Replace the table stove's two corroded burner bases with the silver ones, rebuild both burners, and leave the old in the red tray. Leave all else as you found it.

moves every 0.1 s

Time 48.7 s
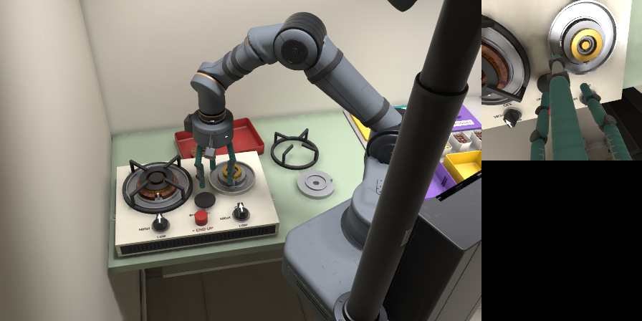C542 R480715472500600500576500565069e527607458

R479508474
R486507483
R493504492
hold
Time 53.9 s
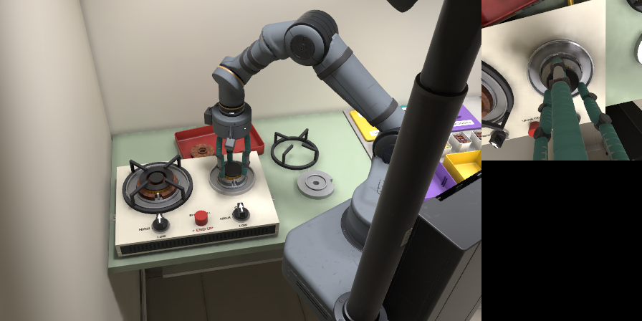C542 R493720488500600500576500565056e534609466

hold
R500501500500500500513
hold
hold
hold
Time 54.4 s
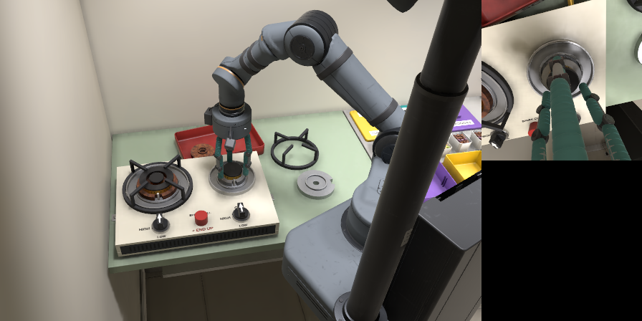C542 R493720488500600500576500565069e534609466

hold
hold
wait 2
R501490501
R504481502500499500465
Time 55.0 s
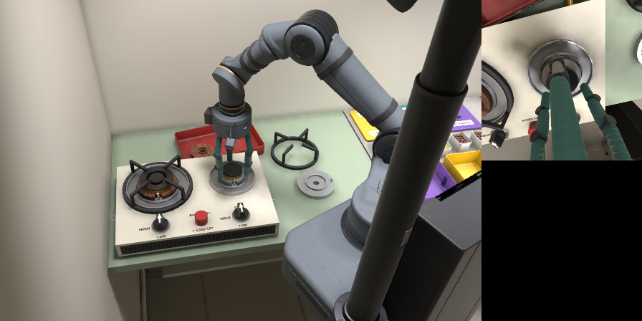C542 R493718488500600500576500565069e534608465

R513482508
R523489515500498500500
R533496523500496500500
R541502528500495500500
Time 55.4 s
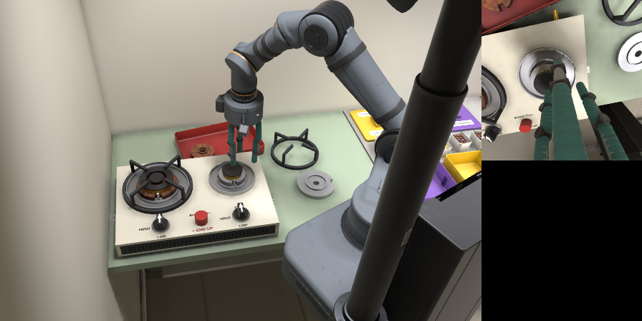C542 R500713492500600500574500568053e542604467

R544506529500494499500
R543508530500493499500
R543510530500493500500
R543511529500494500500
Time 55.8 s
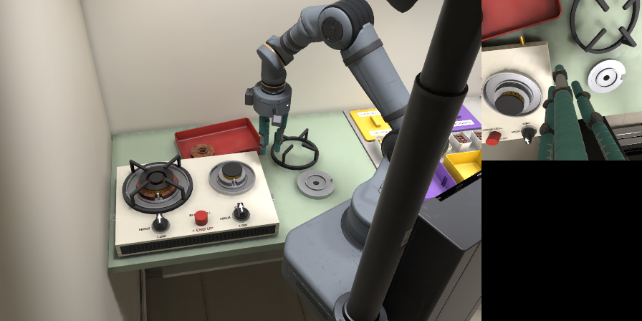C542 R521716508500600500566500575034e553605474

R543511529500494500500e525509516
R543511530500494499500e525512516
R543511529500494499500
R540510528501495500500
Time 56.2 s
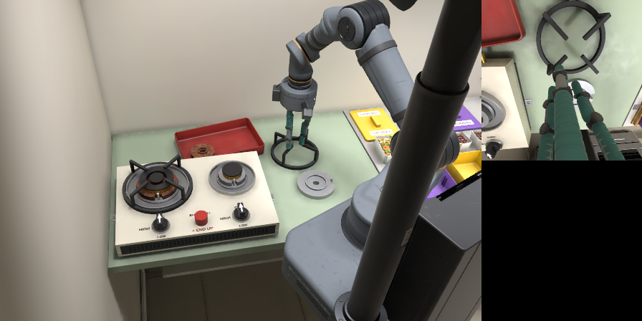C542 R540721521500600499558501581034e564610483

R533508522501497500500
R524506516
R511503508
hold
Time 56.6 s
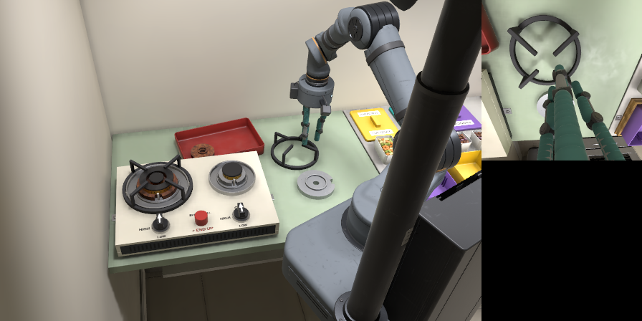C542 R551724528500600499556501583034e570612487

hold
hold
R500509499
R499517499
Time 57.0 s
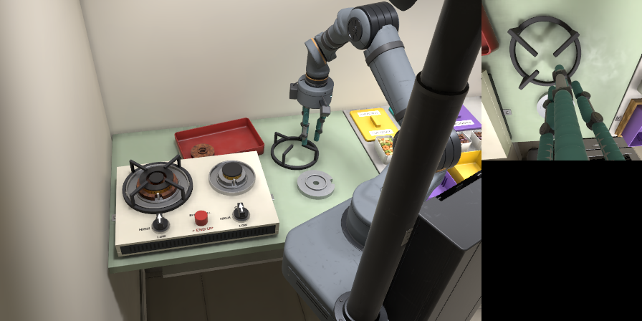C542 R551725528500600500556500583034e569613487

R499519499
R499515500
R500508500
hold
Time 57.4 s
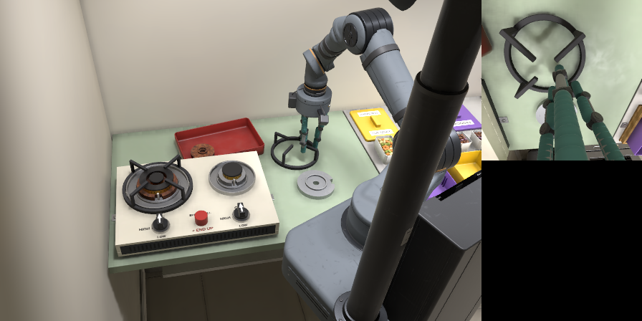C542 R551732528500600500556500583034e568617489

R500500500
R500500500500499500466
hold
hold
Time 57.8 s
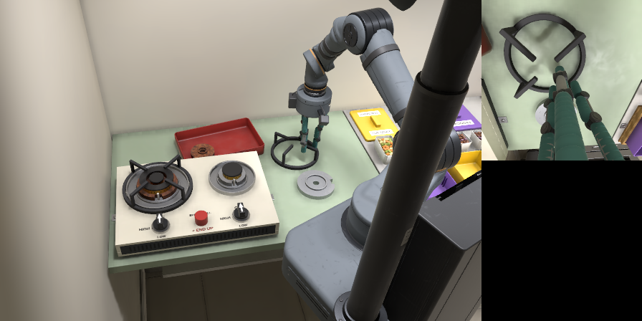C542 R551732528500600500555500583027e568617489

hold
hold
hold
hold
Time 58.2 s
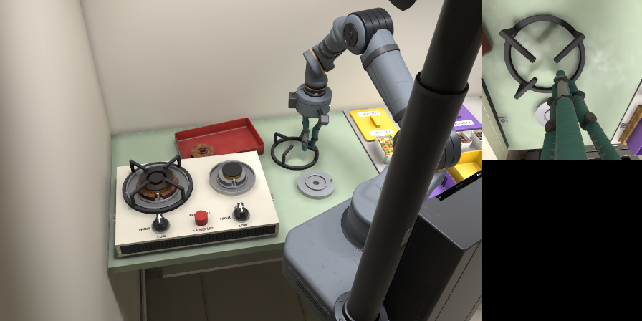C542 R551732528500600500556500583016e568617489

hold
hold
hold
R499489499
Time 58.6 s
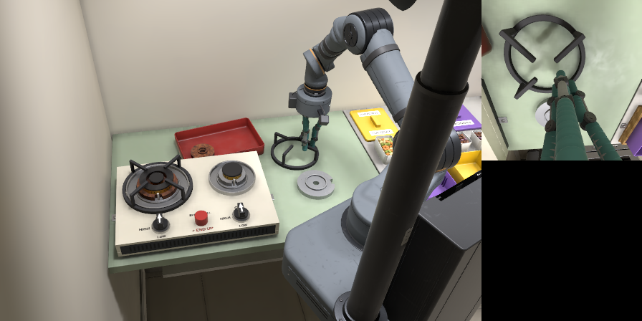C542 R551732528500600500556500583015e568617489

R497477497
R489464492
R481457484
R473461477
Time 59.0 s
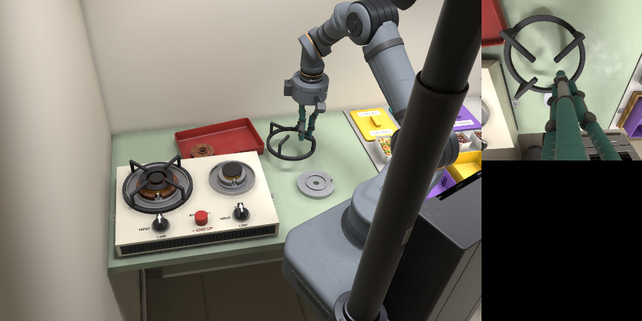C542 R545716523500600500556500583015e567608483

R468469471
R464475468e487484475
R463478468e487489477
R462480467
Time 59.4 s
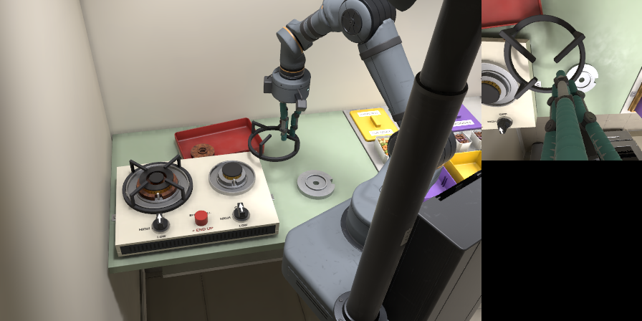C542 R530706509501600500556499583015e561600472

R462482466
R461487465500500501500
R461493465
R460496466
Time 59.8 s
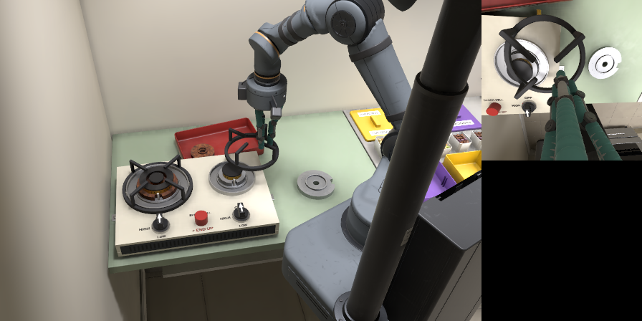C542 R513702493501600500556499583015e553597464

R463498468
R471505475
R482512483
R492518492
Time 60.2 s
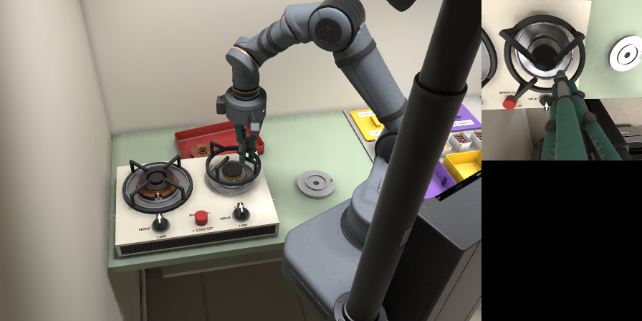C542 R502705483501600500556499583015e544598460

R497520498
R500513500
hold
hold
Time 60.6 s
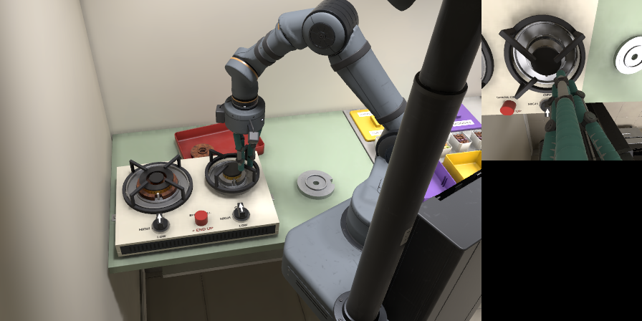C542 R501711483501600500556500583015e542601461

hold
hold
hold
R500502500501500501500
R500506500
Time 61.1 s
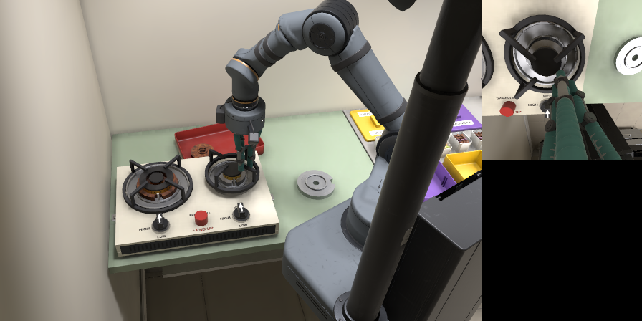C542 R501712483500600500556500583015e542601461

R500508500
R499508501500500501500
R500507500
R500505500
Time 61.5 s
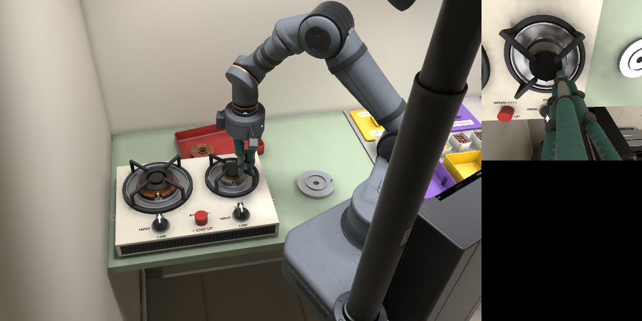C542 R501717483500600500556500583015e540603462

R500502500
hold
hold
R500501500500500500519
hold
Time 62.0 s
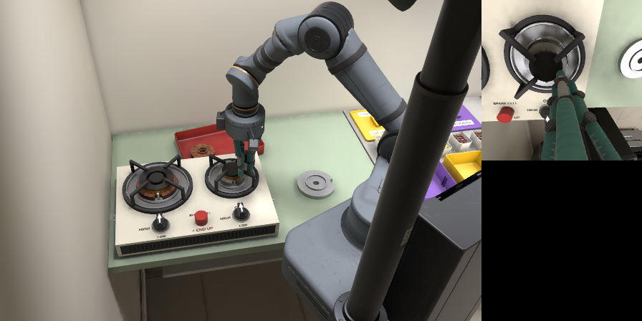C542 R501717483500600500556500583016e540603462

hold
hold
hold
hold
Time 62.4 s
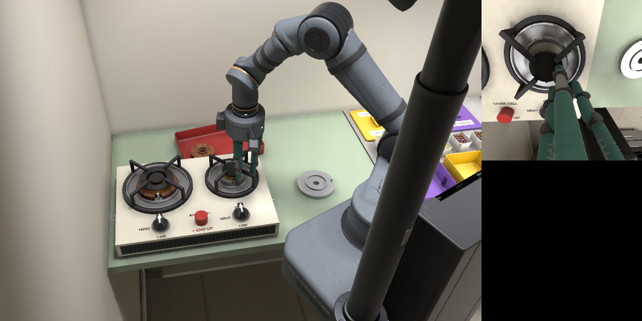C542 R501717483500600500556500583034e540604462

hold
hold
R500491500
R498482499
R492480498
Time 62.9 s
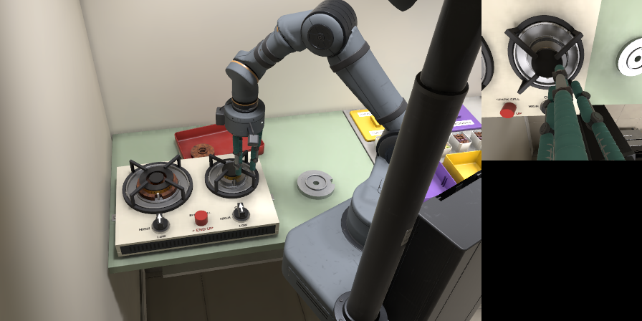C542 R500712483500600500556500583034e541601461

R483483496e497498495
R470490494
R461497491
R454500490
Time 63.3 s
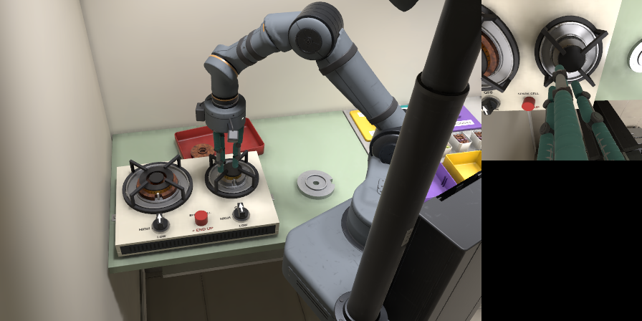C542 R486708479500600500556500583034e534603460

R453501490
R454501490
R453501490
R453501490
